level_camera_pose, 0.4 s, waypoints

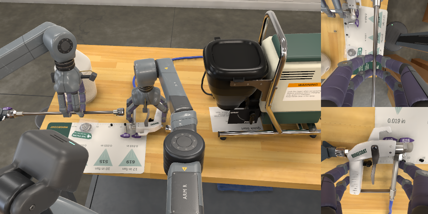R -79 1047 912, -2 100 8, -100 -2 -1, 115, tips 22 -68 177, 22 67 176, -22 69 176, -22 -76 176. L -316 861 773, 0 98 -18, 0 -18 -98, 3, tips 22 11 175, 22 -11 175, -22 -11 174, -22 11 175. Camera 1090, -2 74 67, 100 2 0
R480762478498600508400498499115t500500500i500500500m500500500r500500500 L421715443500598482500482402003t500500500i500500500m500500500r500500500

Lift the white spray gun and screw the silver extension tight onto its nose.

R481756476498600508400498499100t500533499i500448494m500446495r500560496 L421715443499598482500482402000t500471483i501541475m501544467r501460474
